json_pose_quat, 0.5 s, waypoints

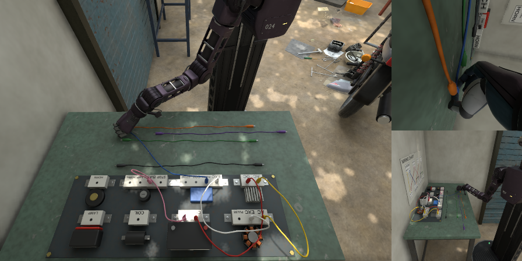R 192 -670 3, -40 -68 -61, 86 -51 0, 1, tips 14 28 90, 16 48 91, 5 37 59, -8 33 53, -18 33 48. Base. Camera 704 -507 636, -54 17 -83, 31 95 0
{"arm": {"position": [0.192, -0.670, 0.003], "rotation": [0.218, 0.781, 0.443, -0.381], "gripper": 0.001, "thumb": [0.014, 0.028, 0.090], "index": [0.016, 0.048, 0.091], "middle": [0.005, 0.037, 0.059], "ring": [-0.008, 0.033, 0.053], "little": [-0.018, 0.033, 0.048]}, "base": [0.000, 0.000, 0.000]}

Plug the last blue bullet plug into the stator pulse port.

{"arm": {"position": [0.211, -0.656, 0.083], "rotation": [0.200, 0.822, 0.424, -0.324], "gripper": 0.000, "thumb": [0.016, 0.039, 0.085], "index": [0.017, 0.038, 0.086], "middle": [0.005, 0.037, 0.055], "ring": [-0.008, 0.033, 0.049], "little": [-0.017, 0.033, 0.044]}}
